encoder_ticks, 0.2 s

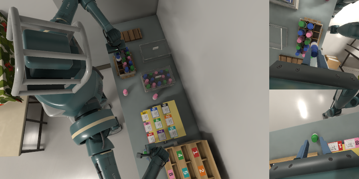R joints 68 99 -106 121 81 -68 34, 196 -431 910, -24 5 -97, 20 98 1, 37. L joints 82 56 -104 133 -108 78 -23, 312 193 968, 0 0 -100, -98 20 0, 19. Torso joints 501. Base. Camera 171 -325 1973, 12 25 -96, 89 -46 0
2822,3179,842,3429,2973,1276,2433,37,2981,2688,865,3557,822,2935,1791,19,501,0,0,2048

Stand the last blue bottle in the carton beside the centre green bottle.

2821,3179,842,3429,2973,1276,2433,37,2933,2679,840,3529,760,2900,1792,0,501,0,0,2048
